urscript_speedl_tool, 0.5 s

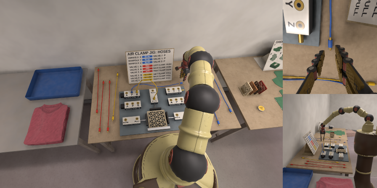R 384 1007 764, 12 99 3, -26 0 97, 28. Base. Camera 1103, 0 86 51, 100 0 0

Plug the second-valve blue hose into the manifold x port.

speedl(in_tool([0.002, -0.001, 0.010, 0.01, -0.01, 0.01]), a=5)
rq_move(201)
set_base([0.000, 0.000, 0.000])
